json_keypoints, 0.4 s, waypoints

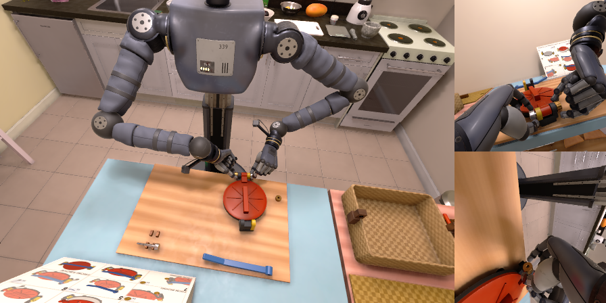R 327 98 43, 30 73 -61, -87 -6 -49, 14, tips 15 27 124, 15 67 126, 7 44 63, -10 43 56, -22 42 51. L 324 171 45, 45 -47 -76, -87 -5 -49, 11, tips 15 -29 124, 15 -65 125, 7 -45 62, -10 -43 56, -22 -41 51. Camera 811 55 770, -64 1 -77, -5 100 5
{"right": {"points": [290.7, 10.2, 116.8, 341.6, 98.7, 51.4, 312.0, 96.8, 34.7], "thumb": [14.5, 26.6, 124.2], "index": [15.4, 66.9, 126.2], "middle": [6.5, 44.5, 63.3], "ring": [-9.8, 42.6, 56.3], "little": [-21.9, 42.0, 51.2]}, "left": {"points": [269.9, 227.7, 135.8, 310.4, 170.4, 37.2, 337.8, 171.9, 52.6], "thumb": [15.2, -28.6, 123.8], "index": [15.5, -64.7, 125.0], "middle": [6.9, -45.5, 62.2], "ring": [-9.8, -42.7, 56.1], "little": [-21.9, -41.4, 50.7]}}

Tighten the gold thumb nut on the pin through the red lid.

{"right": {"points": [251.2, 16.0, 86.5, 330.8, 99.1, 51.0, 321.1, 98.5, 33.5], "thumb": [16.0, 38.5, 121.2], "index": [17.0, 52.4, 121.7], "middle": [6.6, 44.0, 71.3], "ring": [-9.7, 40.4, 63.2], "little": [-20.5, 39.6, 57.3]}, "left": {"points": [313.9, 231.8, 149.8, 313.5, 171.7, 45.1, 338.8, 173.1, 47.3], "thumb": [15.2, -31.4, 124.5], "index": [15.0, -63.2, 125.7], "middle": [5.9, -43.5, 74.2], "ring": [-9.8, -39.9, 66.2], "little": [-20.9, -39.1, 59.6]}}
